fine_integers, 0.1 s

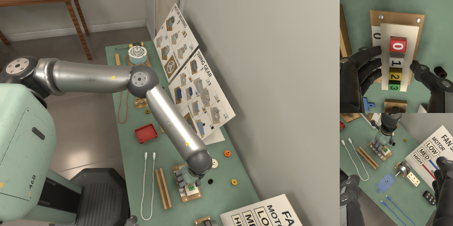R 466 -188 1188, 54 42 -73, 83 -44 36, 126, tips 0 -75 145, 23 74 147, 0 74 147, -23 74 147. L 601 14 846, -4 0 -100, 97 24 -4, 44, tips 0 31 144, 23 -31 147, 0 -31 146, -23 -31 146. Base. Camera 466 -182 1689, 6 54 -84, 100 -3 5
46568,-18830,118767,-23702,-16434,-11340,12610,0,-7531,14509,2303,7363,14674,0,7363,14674,-2303,7363,14674,60113,1432,84554,-19178,-24512,349,4440,0,3133,14417,2303,-3083,14650,0,-3078,14630,-2303,-3072,14627,0,0,0

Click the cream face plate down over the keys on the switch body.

46555,-18842,118728,-23714,-16442,-11322,12610,0,-7528,14510,2303,7360,14675,0,7360,14675,-2303,7360,14675,60013,1513,83401,-19165,-24486,358,2934,0,-313,13068,2303,-1056,14137,0,-1059,14125,-2303,-1061,14127,-6,6,-2
